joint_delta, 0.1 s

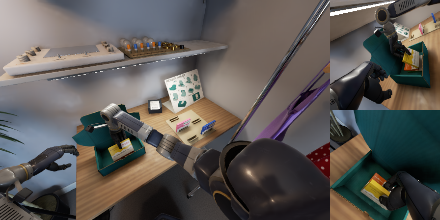R joints -5 57 -34 57 28 -99 29, 545 -4 88, -50 -1 -87, 86 11 -50, 9, tips 16 32 124, 21 56 126, 5 56 125, -12 55 122, -27 55 109. L joints 0 31 28 93 43 -100 -61, 538 198 150, 24 -28 -93, -60 71 -37, 33, tips 14 -23 124, 21 -70 125, 4 -70 125, -13 -72 122, -28 -73 110. Torso joints 581. Base. Camera 107 -43 652, 66 -40 -64, -52 -86 0

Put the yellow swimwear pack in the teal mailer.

R503496497510494504501491t499509498i500495498m500499500r500499500l500499500 L500500500500500500500499t500500499i500500500m500500500r500500500l500500500 B500500500
